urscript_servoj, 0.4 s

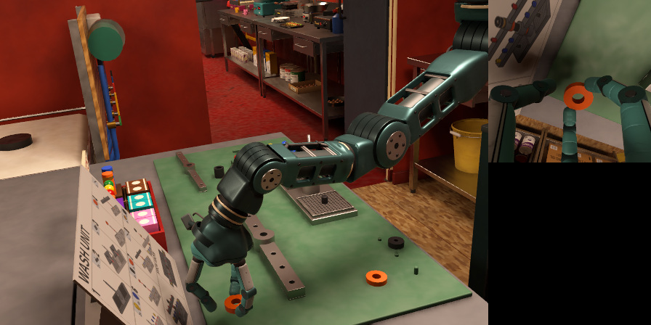R joints -9 63 40 -15 -65 -156, 727 70 957, 1 0 -100, -97 23 -1, 42, tips 0 -28 152, 26 15 153, -26 15 153. Torso joints 653. Base. Camera 970 748 1487, -37 -85 -37, -90 43 -9
servoj([-0.1496, 1.1020, 0.6911, -0.2686, -1.1393, -2.7303])
rq_move(182)
set_thumb([0.000, -0.028, 0.152])
set_index([0.026, 0.015, 0.153])
set_middle([-0.026, 0.015, 0.153])
set_torso([0.653])
set_base([0.000, 0.000, 0.0000])

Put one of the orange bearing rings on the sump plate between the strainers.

servoj([-0.1496, 1.0989, 0.6816, -0.2701, -1.1273, -2.7272])
rq_move(208)
set_thumb([0.000, -0.028, 0.153])
set_index([0.022, 0.013, 0.152])
set_middle([-0.023, 0.013, 0.152])
set_torso([0.698])
set_base([0.000, 0.000, -0.0002])
